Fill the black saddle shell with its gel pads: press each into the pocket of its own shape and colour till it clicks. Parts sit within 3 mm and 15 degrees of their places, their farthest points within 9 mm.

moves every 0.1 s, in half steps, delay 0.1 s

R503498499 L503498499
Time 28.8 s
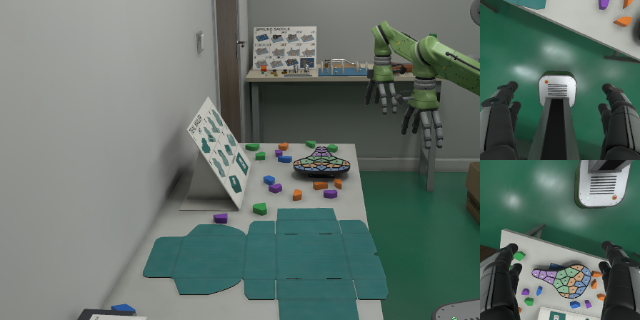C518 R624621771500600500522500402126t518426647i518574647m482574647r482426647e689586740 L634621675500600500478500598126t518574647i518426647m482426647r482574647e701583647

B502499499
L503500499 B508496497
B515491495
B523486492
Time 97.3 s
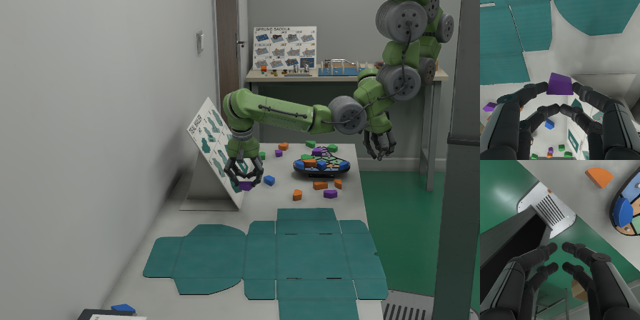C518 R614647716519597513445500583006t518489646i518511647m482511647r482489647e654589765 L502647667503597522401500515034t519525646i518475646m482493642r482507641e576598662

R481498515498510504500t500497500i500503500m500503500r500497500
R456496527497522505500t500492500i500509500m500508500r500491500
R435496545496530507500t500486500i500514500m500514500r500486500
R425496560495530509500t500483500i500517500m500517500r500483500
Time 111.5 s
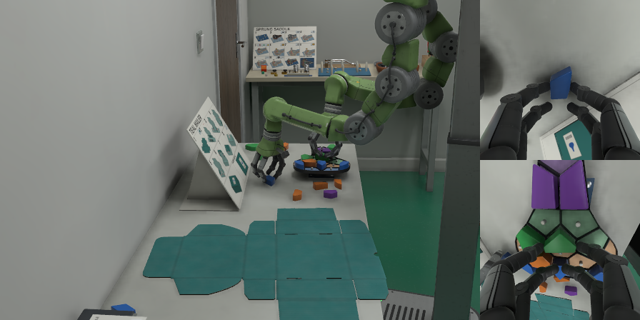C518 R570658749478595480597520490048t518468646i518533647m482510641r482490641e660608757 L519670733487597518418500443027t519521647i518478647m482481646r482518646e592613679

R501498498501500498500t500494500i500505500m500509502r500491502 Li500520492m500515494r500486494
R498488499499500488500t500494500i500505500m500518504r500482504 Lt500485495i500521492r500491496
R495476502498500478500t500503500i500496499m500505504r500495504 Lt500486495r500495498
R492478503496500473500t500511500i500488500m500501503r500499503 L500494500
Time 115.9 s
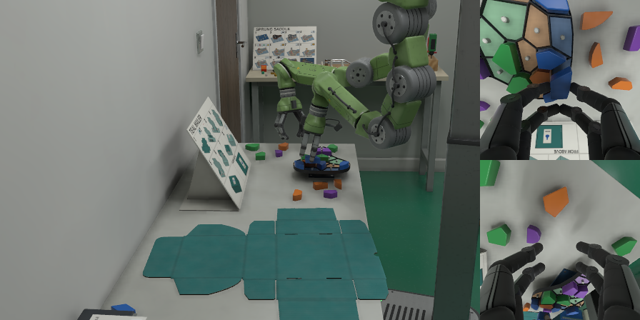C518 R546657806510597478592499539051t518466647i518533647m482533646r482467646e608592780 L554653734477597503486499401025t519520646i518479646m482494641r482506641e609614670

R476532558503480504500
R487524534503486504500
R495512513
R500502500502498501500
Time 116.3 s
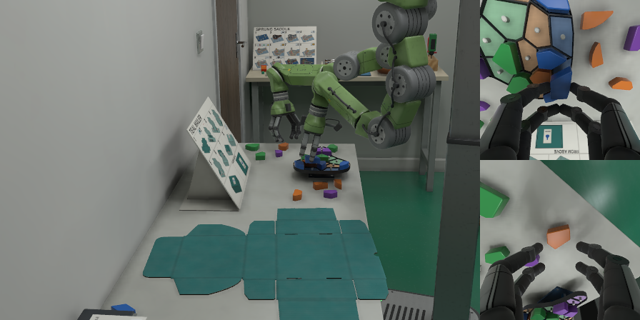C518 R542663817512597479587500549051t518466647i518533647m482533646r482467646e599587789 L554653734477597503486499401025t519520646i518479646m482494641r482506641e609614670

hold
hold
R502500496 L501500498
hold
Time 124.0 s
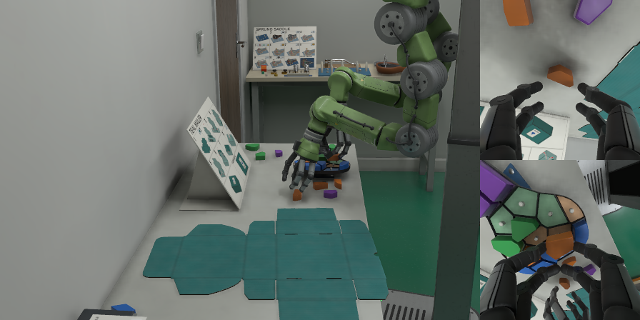C518 R575653736485597482574499433037t518473646i518527647m482508641r482492641e659608760 L540663695461591489527500404054t518535647i518465647m482465647r482535647e625615655

R497518510469500490500 L502528501
R498516508472500492500t500512497i500483495 L500528500t500497500i500503500m500503500r500497500
R499512506482500495500t500504499i500494499 L500520500t500492500i500509500m500508500r500492500
R501508503t500499500i500501500m500501500r500499500 L500512500t500488500i500512500m500512500r500488500
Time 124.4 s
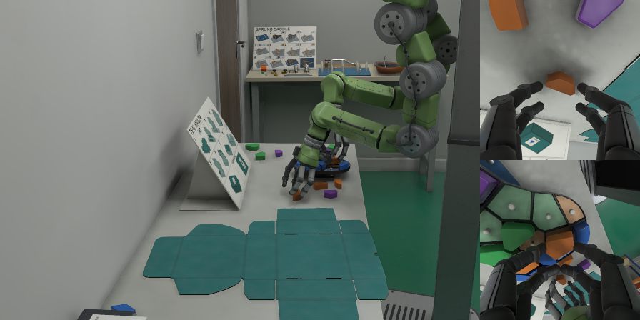C518 R575657738491592463574481436038t518473647i518527647m482508641r482492641e657609758 L540668695461591489527500404051t518533647i518466647m482466647r482534647e625615655

Rt500499500i500501500m500502500r500498500 Lt500496499i500506499m500506499r500494499
Rt500498500i500502500m500503500r500497500 L503500499t500493498i500512497m500510497r500490497
R501500498t500498500i500502500 Lt500488496i500520494m500515495r500485495
R501500498502500501500t500495500i500506500m500509502r500491502 Lt500486496i500520494m500515495r500485495
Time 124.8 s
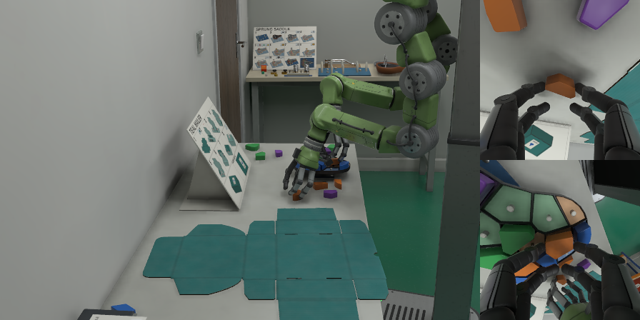C518 R575657738492592462574480436042t518470647i518528647m482510641r482490641e656609757 L540669695461591489527500404042t518529646i518471647m482478645r482522645e625615655

R503490495512500504500t500495500i500507500m500517504r500483504 Lt500483495i500522493m500513496r500487496
R505480491523500508500t500504500i500498500m500506505r500494505 L500498500i500522493m500507498r500493498
R505482491531500510500t500512500i500489500m500499503r500501503 L501492498t500484496m500503500r500497500
R505492491529500509500t500512500m500491502r500509502 L501486498
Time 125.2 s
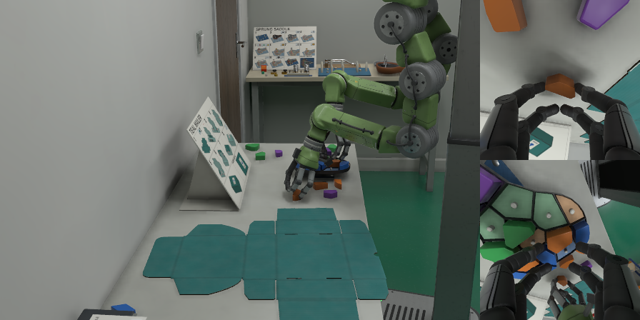C518 R575655737488596475575492434040t518472647i518528647m482520646r482480646e658609759 L540669695461591489527500404040t518528646i518472646m482492641r482508641e625615655

R503498495517500507500t500513500i500488500m500496500r500505500 L500472500
R501500498i500492500m500498500 L500458500
R500500500502500501500t500505498i500493498m500493497r500507497 L502448501
Rt500502500i500498500m500498500r500502500 L502446501
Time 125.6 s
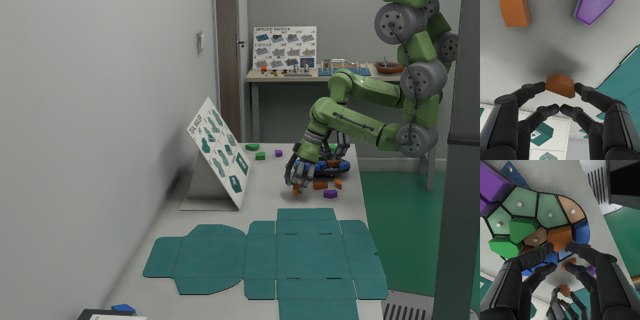C518 R575655737485597482575500434017t518484647i518517647m482515647r482486646e659609760 L540662695461591489526500404040t518528646i518472646m482492641r482508641e625615655

R502502501t500502500i500498500m500499500r500501500 L502454501
Rt500506498i500492497m500494498r500506498 L501468498
Rt500501500i500498500m500500501r500499500 L500482500
R501502498t500502499i500497499m500497499r500502499
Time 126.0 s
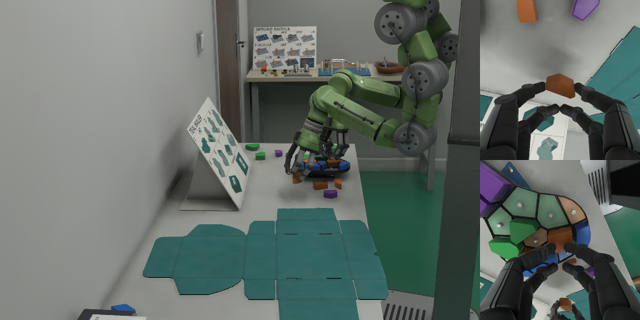C518 R575655737485597483575500434007t518488645i518512645m482510645r482491645e659609760 L540654695461591489526500404040t518528646i518472646m482492641r482508641e624614656

R501508498t500505498i500493497m500492497r500508497
R502514501t500500501i500499500m500499499r500500501
R502520501t500504499i500494498m500494498r500505498
R504526500t500495503i500505503m500506502r500495502
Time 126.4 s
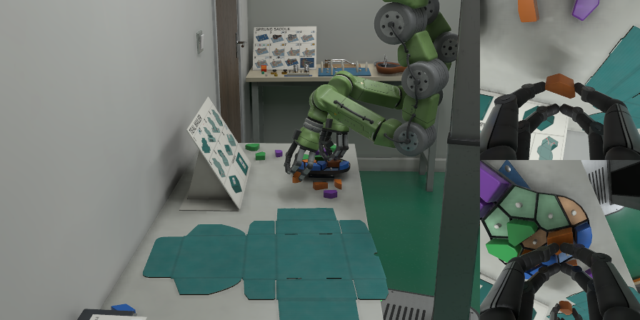C518 R575657737484597483575500434000t518492644i518508644m482507644r482492645e660609760 L540654695461591489526500404040t518528646i518472646m482492641r482508641e624614656

R507532499t500494503i500505503r500495502
R507534499t500493504i500506504
R506534501t500492505i500508505 L498500499
R506530501t500488505i500512505m500503501r500497500
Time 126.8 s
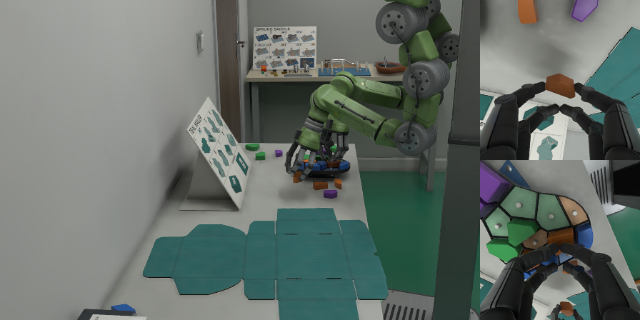C518 R575657737483597484575502434000t518492644i518508643m482512646r482488647e660609760 L541654695461591489527500404040t518528646i518472646m482492641r482508641e624614656

R504506500t500487505i500513505r500497500
R503484499t500485506i500515506
R500482500t501486505i500515505
R499488502t500497501i500506502m500501500
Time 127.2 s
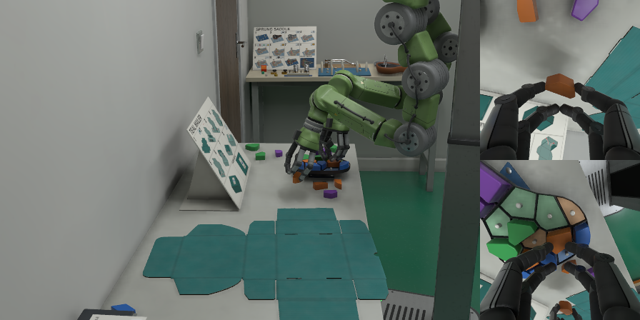C518 R575655737485598484575500434022t518480649i518519648m482514647r482485647e659609760 L540654695461591489527500404040t518528646i518472646m482492641r482508641e624615656

R502496501t500505498i500496499
Rt500507498i500493498
Rt500505498
hold
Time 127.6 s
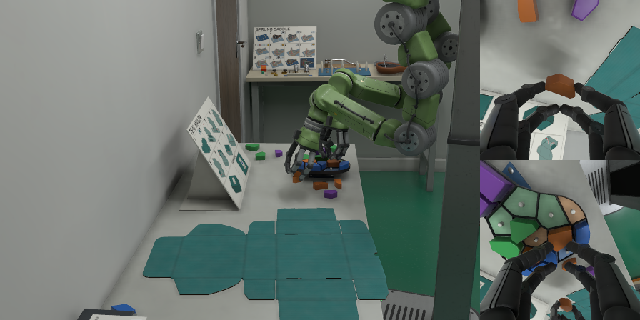C518 R575654737485597483575500434018t518483648i518517648m482515647r482485647e659609760 L540654695461591489527500404040t518528646i518472646m482492641r482508641e624614656

Rt500501499i500499499
R502500501
R502500501
hold
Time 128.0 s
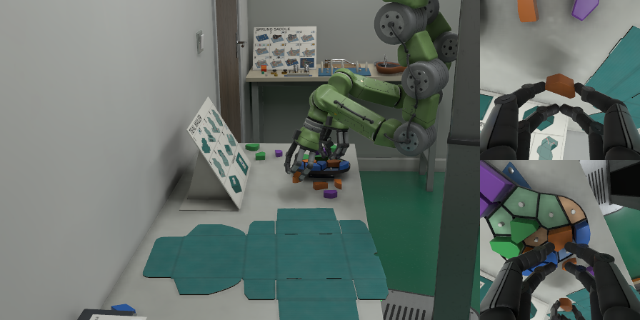C518 R575654737485597483575500434014t518485646i518515647m482515647r482485647e659609760 L540654695461591489527500404040t518528646i518472646m482492641r482508641e624614656

hold
R489494517500490500500t500494500i500506500m500506500r500494500 L498498508500512500500
R474488536500480500500t500489500i500511500m500511500r500489500 L498496517500524500500
R458486559500472500500 L499494531500532500500
R447488574500470500500 L504492543500536500500
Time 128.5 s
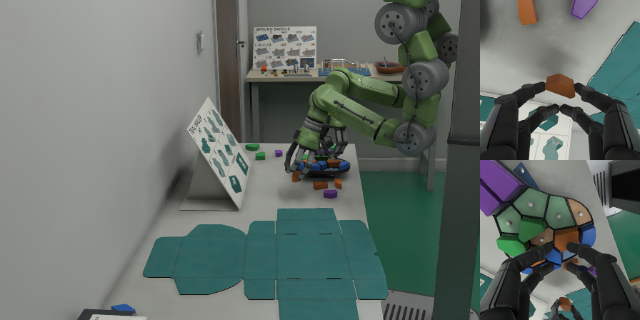C518 R573653740486597482579500439024t518480647i518520647m482519647r482480647e657608759 L540653697460591492519500402040t518528646i518472646m482492641r482508641e624614656

R442492580500470500500 L509490552500538500500
R441496582502470501500 L517490559502538501500
R443500583502468501500 L523492560502538501500
R444504581502468501500 L526492559500538500500
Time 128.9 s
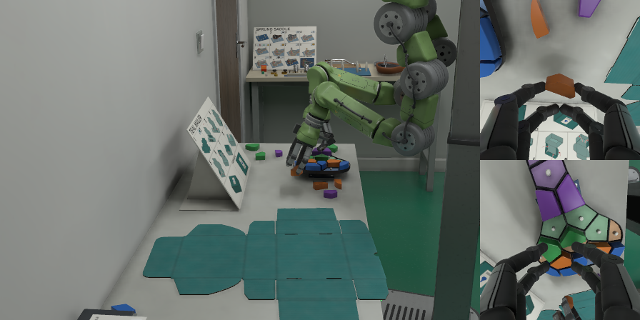C518 R561652756491597478591499457036t518474646i518526647m482526647r482474647e642606759 L541652708459591503492500400040t518528646i518472646m482492641r482508641e622614656

R443508583502470501500 L528492558500538500500
R443512583502470501500 L532494555500538500500
R444514581502470501500 L535494554500538500500
R445518579503468504500 L535496554501538498500
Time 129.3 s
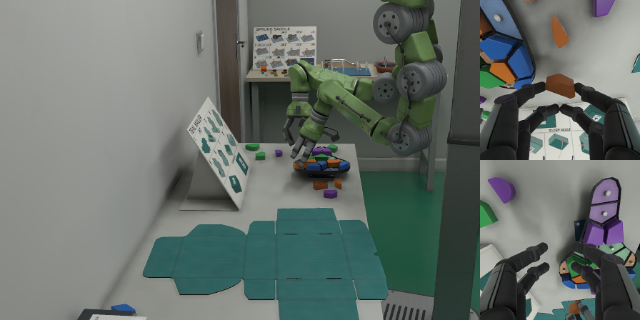C518 R549654774496597477598499479036t518474646i518526647m482526647r482474647e624603765 L547650720461591513465499406040t518528646i518472646m482492641r482508641e620614656

R447524578503470504500 L536496553503538499500
R449530575502470501500 L538498552502538501500
R458532562502472501500 L541498551500538500500
R470530543503476504500 L539500550500538500500
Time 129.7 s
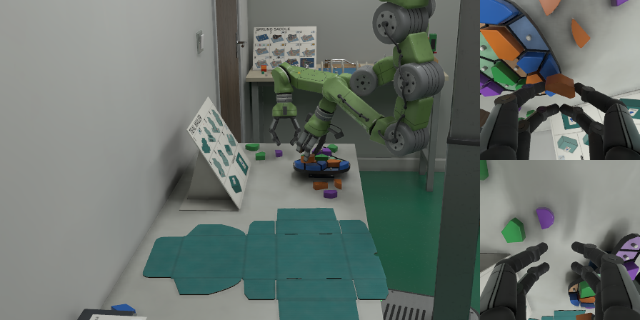C518 R538659790501597476600499501036t518474646i518526647m482526647r482474647e608597775 L554650732466591524441499419040t518528646i518472646m482492641r482508641e618615657

R487520520503486504500 L539502550501538498500
L541504547501538498500
L538504543503538499500
L532508537502536501500
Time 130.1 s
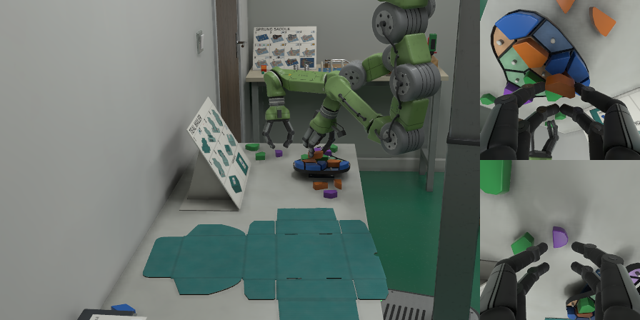C518 R534663796503597477599500512036t518474646i518526647m482526647r482474647e602594779 L562650743474591531421499438040t518528646i518472646m482492641r482508641e616615659

R501500498 L522508527500534500500
L514508516500530500500
L507504508501518498500
hold
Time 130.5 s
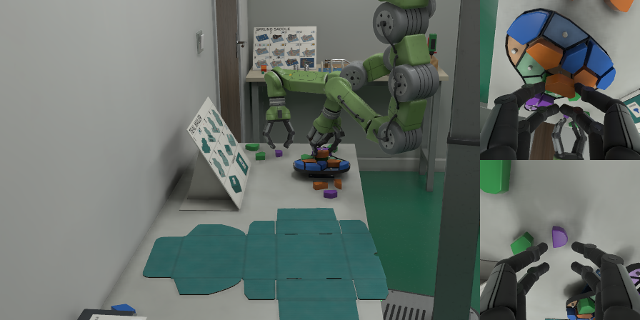C518 R534663796502597477599500512036t518474646i518526647m482526647r482474647e602594778 L568652749482591537409499459040t518528646i518472646m482492641r482508641e614615661

hold
hold
L501498498
hold
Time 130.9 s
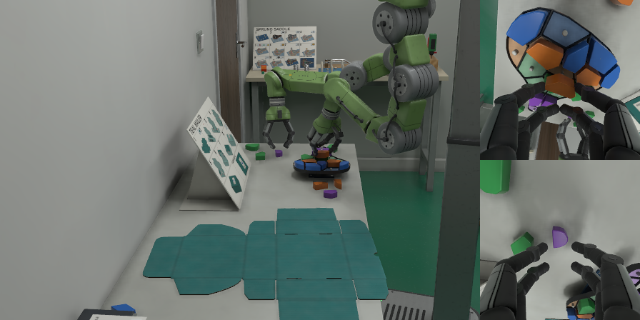C518 R534663796502597477599501512036t518474646i518526647m482526647r482474647e602595778 L568652750484591538408500462040t518528646i518472646m482492641r482508641e614615661

hold
R503508499501498498500 L504508500496500512500
R503518499501496498500 L508518502491502522500
R503526499 L511522501488502527500
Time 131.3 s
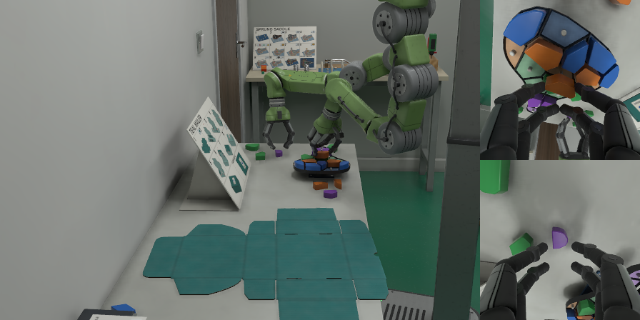C518 R534665796503597478599500513036t518474646i518526647m482526647r482474647e602594779 L568654750480591536408494462040t518528646i518472646m482492641r482508641e614615661

R503528499t500502500i500497500m500496500r500503500 L511518501490500527500t500488497i500517496
R503520499t500508500i500491500m500491500r500509500 L506512501495500518500t500496499i500506499
R503510499t500512500i500488500m500488500r500512500 L503508499t500501500i500499500m500499500r500501500
R500502500t500502500i500496499m500496499r500504499 L501504498t500501500i500499500m500498500r500502500
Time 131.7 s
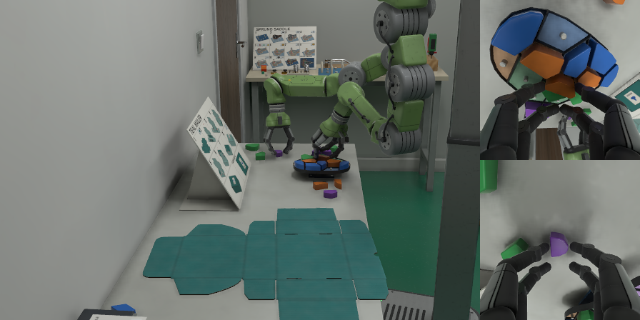C518 R534670796504597477599499514027t518479647i518521647m482521647r482479647e601595779 L569657750466589531410478463042t518529647i518471647m482492641r482508641e614616659

Rt500505498i500491497m500492497r500508497 Lt500502500i500499500m500497500r500503500
Rt500510496i500483493m500487494r500513494 Lt500502500i500498500
Rt500513495i500481492m500484493r500516493 L500498500501500498500t500506500i500495500m500491502r500509502
Rr500511495 L498488499504500488500t500507500i500494500m500482504r500518504
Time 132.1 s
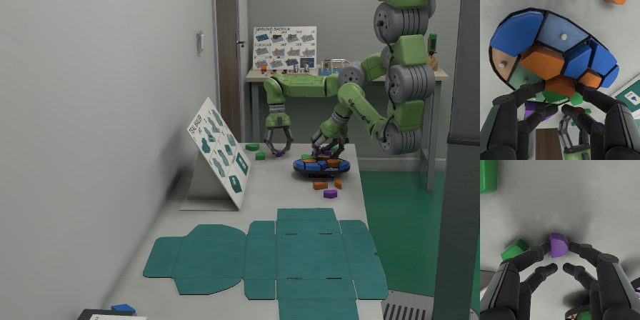C518 R534670796504597478599500514023t518480646i518519646m482509643r482491643e601595779 L569657750466589531410478463047t518531647i518468647m482490641r482511641e614616659

R501498498t500515494i500479492m500491496r500508497 L496478495509500480500t500497500i500504500m500494505r500506505
R501492498m500492497 L494480494511500474500t500488500i500512500m500498504r500502504
R501484498 L493488496510502473500m500508502r500492502
R503470499500492500500 L495494497507510483500t500488500i500513500m500505500r500496500
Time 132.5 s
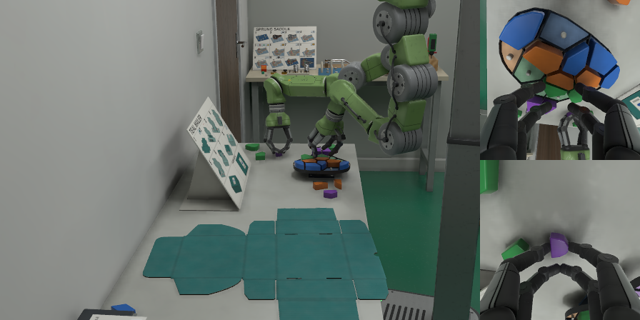C518 R534669796504597478599500514022t518481646i518519646m482506642r482494642e601595779 L568654750479591536408494462039t518527647i518472647m482480647r482520647e614615660

R504458500500482500500 L499498497503520495500t500491500i500509500m500502500
R504448500500472500500 L503500499500526500500t500495499i500507498m500507498r500493498
R505444498500464500500 L503500499500530500500t500498500i500502500m500502500r500498500
R505452498500460500500 L500500500500530500500t500498499i500502499m500502499
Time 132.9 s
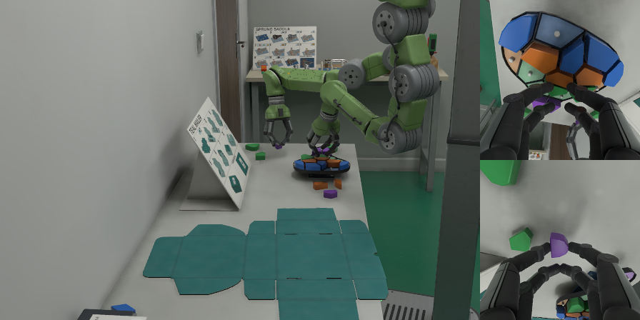C518 R534660797506597478596500528022t518481646i518519646m482506642r482494642e601593779 L568654750490591540403499476018t518517646i518483646m482486646r482514646e614615661

R506464501498460499500 L500502500500530500500t500493498i500509497m500507497r500494497
R506476501498460499500 L501502498500528500500t500499500i500502500m500499500r500500501
R504482500500460500500 L501502498500524500500t500499500i500502500m500502500r500497499
R506490501501460498500 L503506499500514500500t500495498i500507497m500508497r500491497
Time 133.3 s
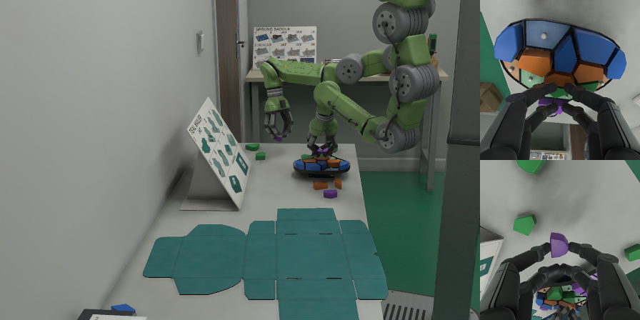C518 R536654797512597481584500555022t518481646i518519646m482506642r482494642e599588779 L568655750499591541400500497010t518514646i518487645m482489645r482512646e613615663

R505496503501460498500 L503514499500506500500t500499500i500501500m500501500r500499500
R505498503500460500500 L504522497t500496499i500506498m500506498r500494498
R504498502500460500500 L502528496t500504503i500495503m500493503r500507503
R504500502500460500500 L505534496t500505503i500494504r500506502
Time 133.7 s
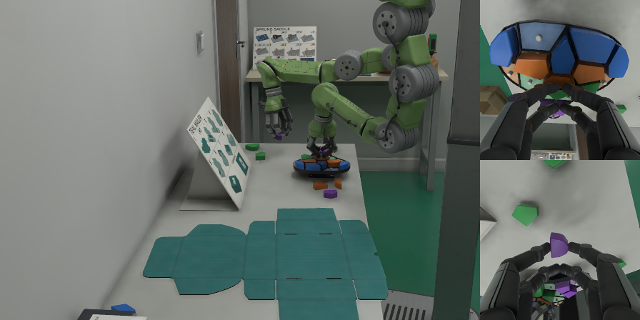C518 R537653798518597485564500577022t518481646i518519646m482506642r482494642e597585778 L568656750500591541400499502003t518510644i518491643m482493644r482507644e613615664

R503500504500460500500 L505536496t500507504i500493504
R502500505500460500500 L505538496i500492505
R499500506500460500500 L505532496t501511505i500488505m500496500r500504500
R499502506500460500500 L504510497t501513505i500487506
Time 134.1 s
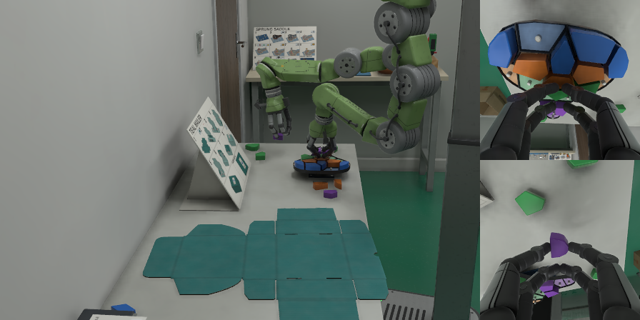C518 R537653798521597491539500592022t518481646i518519646m482506642r482494642e596583777 L568656750499591541400498502003t518509644i518491643m482486647r482514647e613615664

R499500506500464500500 L504486497t501514506i500485506
R501498503500478500500 L501482498t501515505i500484506m500499500
Lt500506501
R506498497500498500500 Lt500496498i500503498
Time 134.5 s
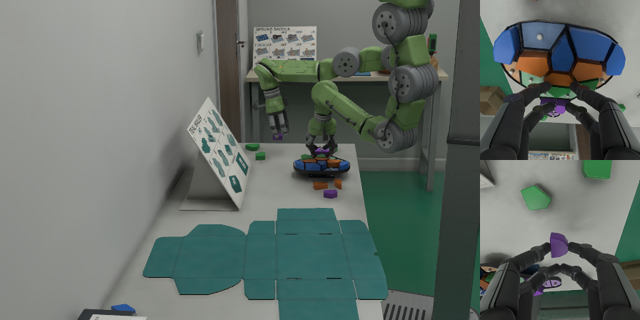C518 R537653800523597495520500598022t518481646i518519646m482506642r482494642e595582777 L568654750501591540400500502031t519524649i518477650m482483647r482517646e613615664

R504496497 Lt500493498i500507497
L503498499t500494498i500507497
hold
hold
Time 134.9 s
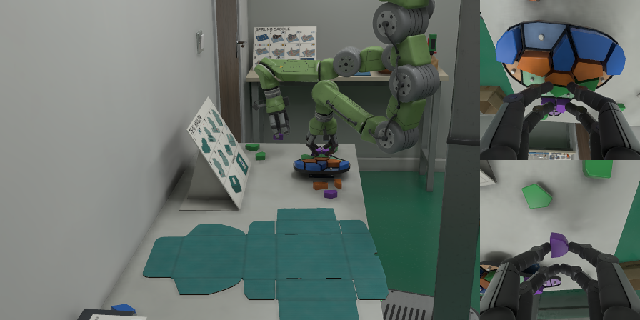C518 R537653800523597496519500598022t518481646i518519646m482506642r482494642e595582777 L569654750500591541400500502019t519517647i518482647m482483647r482517646e613615664

Li500501500
hold
L503498499
hold
hold
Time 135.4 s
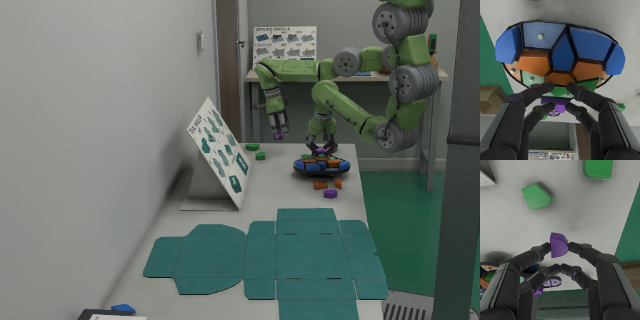C518 R537653800523597495519500598022t518481646i518519646m482506642r482494642e595582777 L568654750500591541400500502018t519517647i518483647m482483647r482517647e613615664

hold
R522496493500498500500 L505494491488504501500t500506500i500495500m500494500r500506500
R546492486500496500500 L509486478479510500500t500507500i500493500m500493500r500507500
R572488479500496500500 L515480458473514499500i500494500
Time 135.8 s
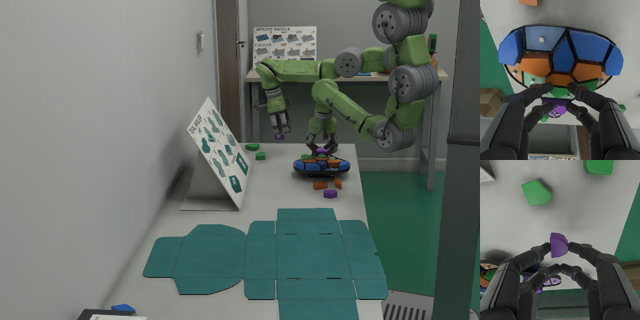C518 R540653799523597496518500598022t518481646i518519646m482506642r482494642e597582776 L569653749501593536400500504022t519520647i518481647m482481647r482519647e612615665

R590486475500494500500 L521480439470516500500
R596490472500494500500 L528488422468516501500
R597494470499494497500 L532500410466516500500
R596500472499494497500e586498471 L532516406467516498500e509490487
